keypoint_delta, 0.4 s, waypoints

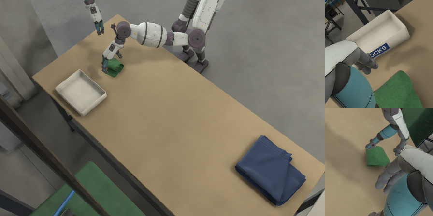R -441 1542 1458, 0 100 0, 28 0 -96, 50, tips 21 23 153, 30 93 154, 6 93 154. L -352 1606 1218, -2 100 -2, 66 3 75, 119, tips 21 13 152, 30 -130 154, 5 -130 155. Base. Camera 1677, -2 88 48, 100 2 0

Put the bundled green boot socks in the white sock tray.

R500500500t500500500i500501500m499500500 L498555504496502498501499494t500500501i500501500m500500500
